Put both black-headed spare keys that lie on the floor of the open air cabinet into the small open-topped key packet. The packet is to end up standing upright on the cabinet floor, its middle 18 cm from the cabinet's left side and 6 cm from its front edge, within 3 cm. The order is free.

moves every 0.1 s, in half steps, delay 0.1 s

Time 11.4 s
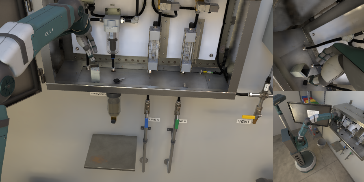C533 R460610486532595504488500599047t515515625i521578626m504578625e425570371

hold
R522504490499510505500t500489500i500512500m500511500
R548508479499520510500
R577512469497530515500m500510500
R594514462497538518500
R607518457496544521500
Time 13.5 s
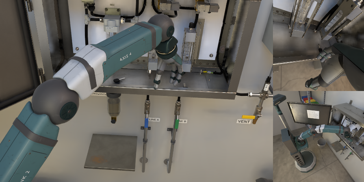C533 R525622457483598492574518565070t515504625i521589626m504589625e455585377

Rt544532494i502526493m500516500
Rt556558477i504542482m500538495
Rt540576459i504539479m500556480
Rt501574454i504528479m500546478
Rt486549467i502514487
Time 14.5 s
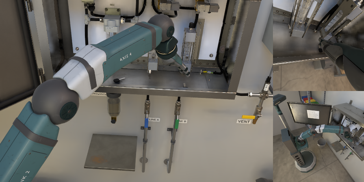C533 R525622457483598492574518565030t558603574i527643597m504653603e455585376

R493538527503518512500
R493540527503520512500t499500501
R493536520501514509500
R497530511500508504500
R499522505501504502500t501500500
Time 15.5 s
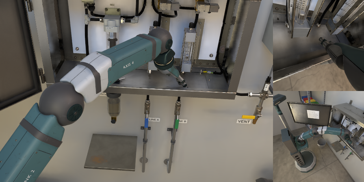C533 R522635464472596497581525553030t557603574i527643597m504654601e457590381

R498502501498498501500t499500500
R492502498495488499500m500500501
R482504497493478495500
R475506496491468492500
R469506495490462490500m501497503
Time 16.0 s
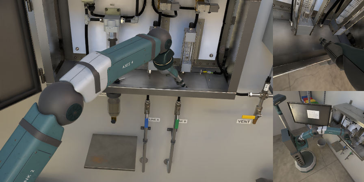C533 R520635463476597491575525561030t556604574i527643597m504655600e455588380

R472504495490460490500m501496504
R472502495488460491500
R474502499488458491500m501498502
R475502501490460490500
R480502502491466492500m502498502
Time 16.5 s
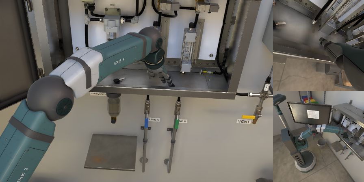C533 R515636461491597477553524581030t556604574i527643597m504654601e452584379

R487502501492474493500
hold
R497502502497496499500
hold
Rm501498503
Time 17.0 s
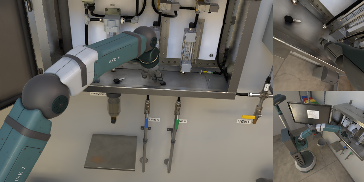C533 R512635461502596472538525589029t556604574i527643597m504654601e450583379

hold
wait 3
Rm501498502
hold
R501496490498502501500
R503482477499506503500
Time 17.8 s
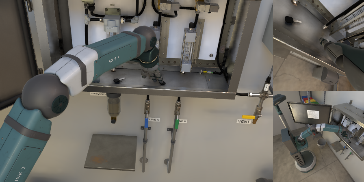C533 R512635461502596472538525589029t556604574i527643597m505654602e450583379

R513468471505516501500
R529458470513528502500m499500500
R536458482517536502500m499501499
R533458502520536502500
R526464513518530503500m500501499
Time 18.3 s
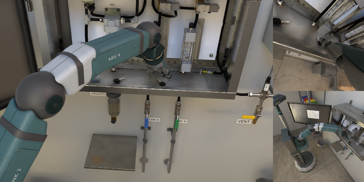C533 R518626456495598482556518581029t556604574i527643597m505652603e449579373

R518472515515522503500
R512484509510514501500
hold
hold
hold
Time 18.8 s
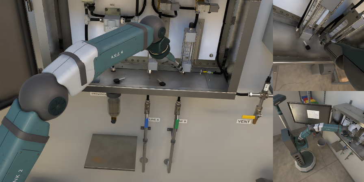C533 R521621459491599492567511573029t556604574i527643597m505653602e450580374

hold
Rt504498501i499498502m500498502
Rt520479513i496490511m499479515
Rt520449532i492480518m499426520
Rt497421546i490471521m501398487
Rt453407540i493471517m502416458
Rt445429522i496480510m503458455
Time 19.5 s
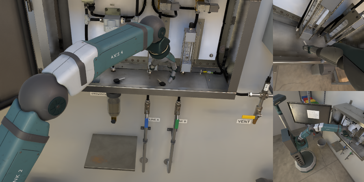C533 R521621459492599492567511573030t572548611i518620617m504565613e450580374

Rt454458505
Rt478480497m500498493
Rt490491498m500500495
hold
hold
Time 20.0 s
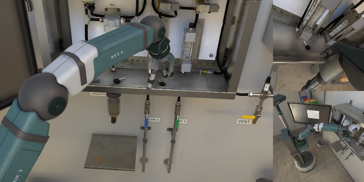C533 R521621459492599492567511573071t517488623i515606624m506544575e450580374

Rt499500500
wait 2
Rt500503501i500498501
R500500504t500514502i500483500
R502502511t500513501i500483498
R503504517503502501500t500512500i500486496
R502506520i501487484
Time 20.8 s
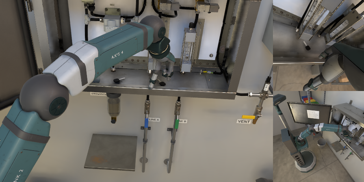C533 R521622460492599492567511573055t515497625i515591625m506544574e451581375

R501508522504502500500t500504498i501488485
R503510526t500508492i501490488
R504512528504502500500t500512484i500496496
R505514532505504501500t500511484i500496499
R506514534507506500500t500509489i500496500
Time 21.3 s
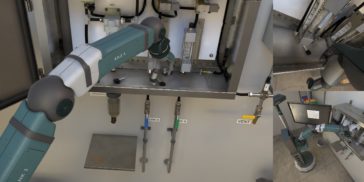C533 R522624467491600496569509572031t516513614i516575608m506544574e453586379

R507518535509506499500t500502499i500499500
R506518534509506499500t500501500i501496499m500500498
R506518534510508501500t500502499i500499500m500499500
R506518531508508502500t500500498i500500499m500499500
R506518527507506500500t500504497i500497499m500500498
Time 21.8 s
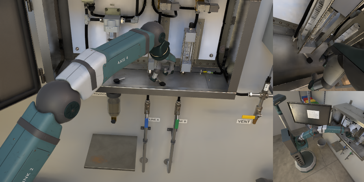C533 R524628475490599504573505569023t516518608i517571607m506544573e455590383

R507516524507506500500t500500499i500499500m500501500
R505514520507506500500t500503499i500497500m500500499
R506514518t501503500m500500497
R505512513504502500500t501502501i500502501m500500501
R503508510504504500500m500500502
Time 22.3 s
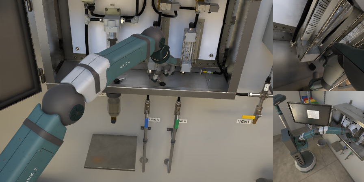C533 R525633482490599510576501565019t516522606i517569607m506543572e456595386

R501506506
R502504503
hold
R500500500
hold
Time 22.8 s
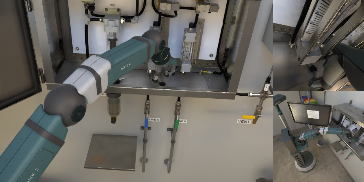C533 R526634483490599512577500564019t517523607i517571608m506543574e457596387

R500502500
R498514501
R499526503
R498532504
R499530503500500500500
R498518501
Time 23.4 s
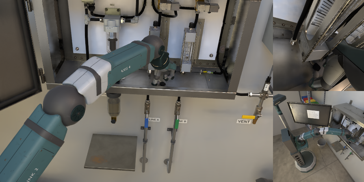C533 R526640484490599512577500564019t517523607i517571608m506543574e457595387

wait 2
Rt500499500
Rt500505500i500495500
hold
Rt501505500i501495500
Ri501495500
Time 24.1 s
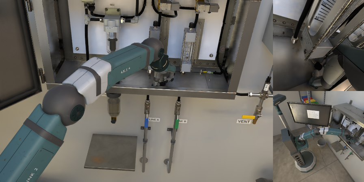C533 R525641484490599512577500564014t517526607i517567608m506543574e456595387

Ri501495500
Rt500501500i500495500
Rt500502500i500495500
Rt500504500i500495500
Rt500500499i500499499
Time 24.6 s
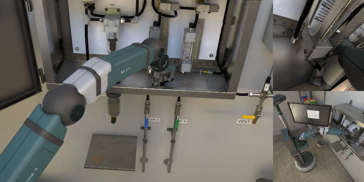C533 R525641484490599512577500564009t517528607i518561608m506543574e456595387

R500502500t500502498i501497498m500500498
Rt500503498m500500497
Ri501496498m500500497
Rt500503499m500500497
Rm500500497
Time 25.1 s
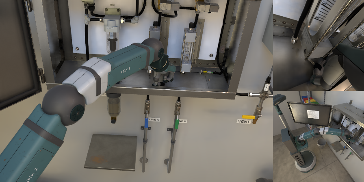C533 R525641484490599512577500564008t517530607i518562608m506543571e456595387

Rm500500497
R500498500
R500484493m500500497
R498466485
R490452471500496496500
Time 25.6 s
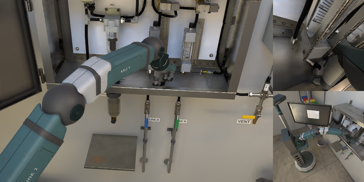C533 R525639483490599512577500564007t518530607i518561608m506543567e456594386

R480446458497490490500m500501498
R470440448495484487500
R462438446493480483500
R456440456491470477500
R451446471490464471500
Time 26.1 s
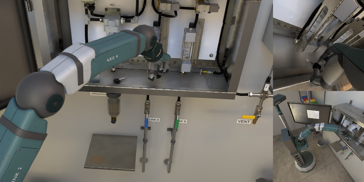C533 R519624471500600508567494574008t518530607i518561608m506544565e448580376

R448454486491460468500
R447462496493460467500
R448468502492460466500
R449472504492460466500
R447476508493460465500
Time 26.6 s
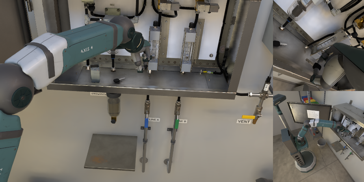C533 R506613468528596506532485593008t518530607i518561608m506544565e436570365

R442482511495460464500
R439488514499462462500
R437494518500462461500
R435500524500464461500
R433504527503464461500
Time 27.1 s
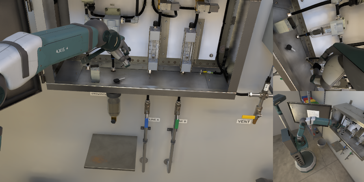C533 R492609472556580519491483598008t518530607i518561608m506544565e427565357

R431508528505466460500
R430508527505466458500
R431508528507468457500
R431508528507470457500
R433510527508472458500
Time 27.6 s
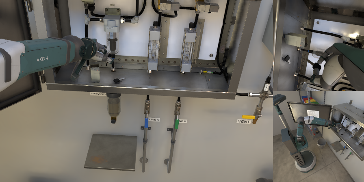C533 R475610480574553542457489589008t518530607i518561608m506544565e421563353

R435510528508474458500
R449508523508480465500
R462506515507486475500
R479502508
R490500503502498496500
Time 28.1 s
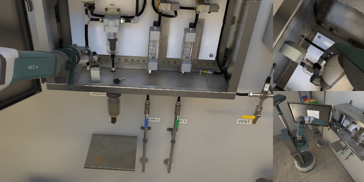C533 R462610486577526558440500580008t518530607i518561608m506544565e419563353

hold
hold
R500500500
hold
R500506500
R500518500
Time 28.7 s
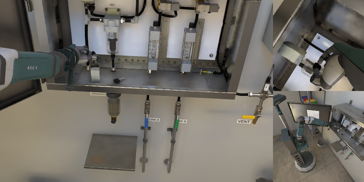C533 R462610487577525559439500579008t518530607i518561608m506544565e419563353

R502526499498500501500
R502528499
R501526497
R499526498t500503498i500496499
R500520500t500501499i500498500
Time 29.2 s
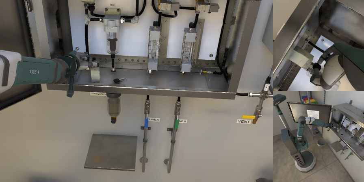C533 R462618486577526559439500579008t518530607i518562608m506544565e420563356

R500510500t500499500i501500500
Rt500497500i500502499
R500500500t500495500i500504499
Rt499493501i498509500m500499503
Rt499495500m500499506
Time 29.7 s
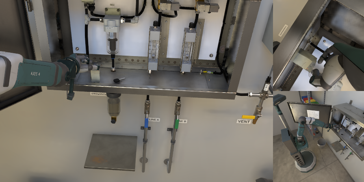C533 R462619486577526559439500579012t518527607i518564608m506544565e420564356

Ri499505500m500500506
Rt500500499m500500506
Rm500500504
Rm500500503
hold
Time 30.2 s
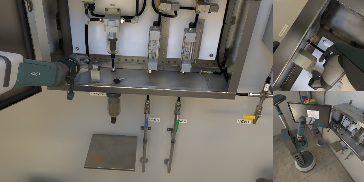C533 R462619486577526559439500579019t517523607i517571608m506543573e420564356

Rm500500501
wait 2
R502480499499500503500t500499500i500501500
R505464497497502506500
R517472493493508520500
R525490490488514535500
R531500489486518543500
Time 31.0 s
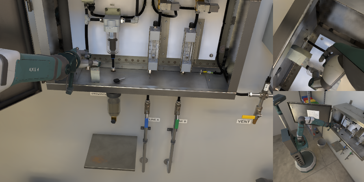C533 R463615486576533556441498581020t517522606i517571608m506543574e420563354

R531502486487522545500
R533506490487524545500
R534512494486526543500
R534520499485526541500
R536524502485528541500
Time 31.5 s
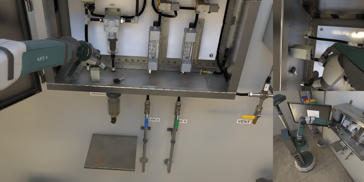C533 R471617482565568535462489592020t517522606i517572608m506543574e422564357

R536532509485530541500
R536540514484530540500
R532548519485528534500
R526552522488526530500
R520548523490520522500
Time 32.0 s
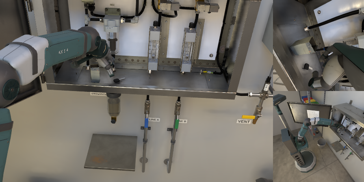C533 R479627484542590509491495599020t517522606i517572608m506543574e429570370

R514538520493514516500
R507522512
hold
R500498500500500500500
hold
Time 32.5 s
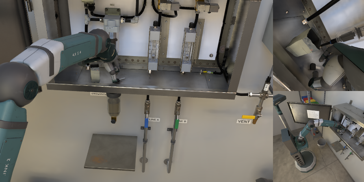C533 R482636488530595499503500600020t517522606i517572608m506543574e434576378

hold
R502512499
R503522501
R503526501
R503522501502500499500
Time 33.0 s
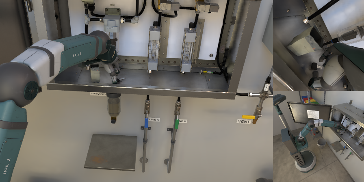C533 R482639488530595499503500600020t517522606i517572608m506543574e434577379

R502514499
hold
hold
Rt500505500i500495500
R502502499
hold
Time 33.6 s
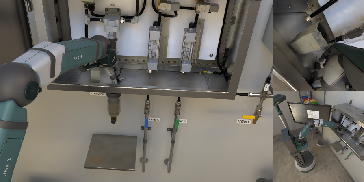C533 R482641488531595500503499600017t517524606i517570607m506543574e434576379

R502500499i500496501
Ri500496501
R500502500t500497500i501496501
Rt500496500i501495500
Ri501495500
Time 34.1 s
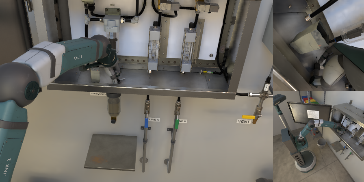C533 R482641488531595500503499600012t517527606i518564608m506543574e434576379

R500502500i500495500
Ri500495500
Rt500503499i500499499
Rt500505499i500498499m500500497
hold
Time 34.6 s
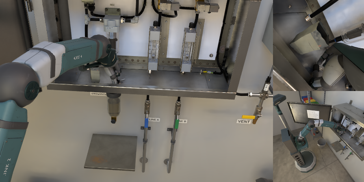C533 R482641488531595500503499600013t517524607i518560608m506543574e434577379

Rt500503499m500500497
Ri501496498m500500497
Rm500500497
hold
R500492500m500500497
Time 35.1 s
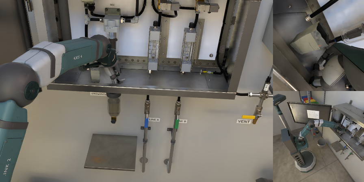C533 R482640488531595500503499600011t517526607i518562608m506544569e434576379

R497478499
R497466499503506505500i501495498m500500497
R495466496507516512500t500502500i500498500m500501498
R497468495512528521500t501504501i500497502m500500508
R497474495512528521500i500497502
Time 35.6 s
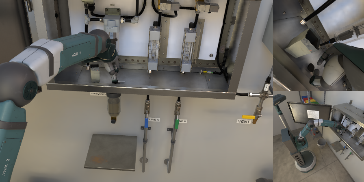C533 R482635487527596500508498600007t517528606i519557606m506544566e433575378

R498486497507516512500t500505500i500496501
Rt500505500i501495500
Rt500505500
Rt500504500
R500502500t500494500i498513500
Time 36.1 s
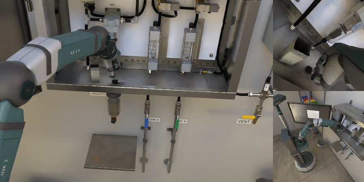C533 R481632487518598503522494597000t518535606i520552608m506543574e433574376

R500506500498500501500t499488501i497520500
R500512500497500502500
R500514500495500503500t499491501
R500516500t500496499
R500514500497500502500t500498499
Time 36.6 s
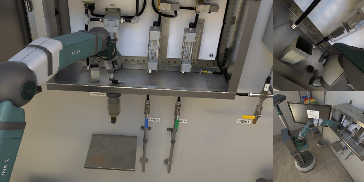C533 R481634487516599500522496598017t517524607i517570608m506544574e433575377

R500514500497500502500
R500516500
R500520500498500501500
R500522500
R500522500
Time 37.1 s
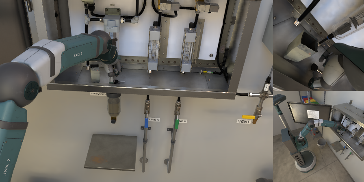C533 R481639487515599498522499598019t517523606i517571608m506544574e434576379

hold
R499504498
hold
hold
Rt500505500i500495500
hold
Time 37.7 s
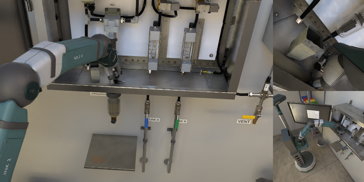C533 R480641487515599498522499598019t517523606i517571608m506544574e434576379

hold
Ri500495500
Rt500501500i500495500
Rt500502500
Rt500503500i500495500
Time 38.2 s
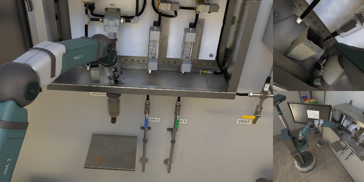C533 R480641487515599498522499598010t517528607i518563607m506544574e434576379

Rt500504500i500498500
R500500500t500500499m500500499
Rt501502498i501497498m500500497
hold
Rt501503499i501496498m500500497
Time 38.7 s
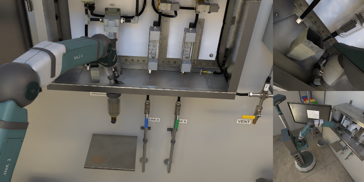C533 R480641487515599498522499598008t518530606i518562608m506544572e434576379

Rm500500497
Rm500500497
Rt499502499m500500497
R500498500m500500497
R500492500
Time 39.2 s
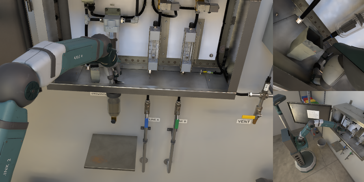C533 R480641487515599498522499598007t518530606i518562608m506544568e434576379

R501486502m500500497
R502484499t499500499m500501498
R502482499i500497499m500501500
R500474500501502502500m500500502
R500470500505506504500
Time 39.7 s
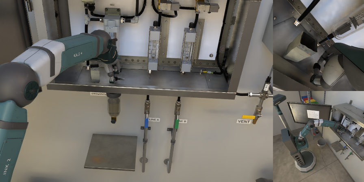C533 R481637487515599498522499598008t517530606i518562608m506545565e434576378

R499472498510516510500
R499474494518526515500
R498472492523532519500
R496470493525534523500
R494470494527534523500
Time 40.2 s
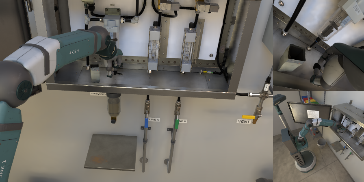C533 R480629486504599510542490590008t517530606i518562608m506544567e433573374

R493472492527534523500
R491470492530532524500
R489470493530530524500
R486472492531530526500
R486472492530528529500
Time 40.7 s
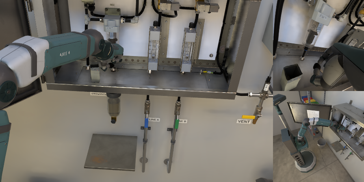C533 R476620485487591540572481566008t517530606i518562608m506544567e428567363

R486472492530526529500
R485474495533524529500
R482478497535522528500
R477482497536520530500
R474488499536518530500
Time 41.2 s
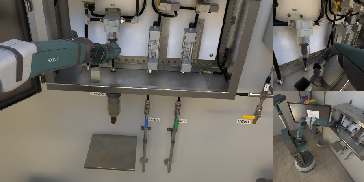C533 R472614485478572566588485545008t517530606i518562608m506544567e425564357

R469494502536514530500
R465500504536510530500
R465502504534508527500
R472504504528504521500
R480504505521502516500
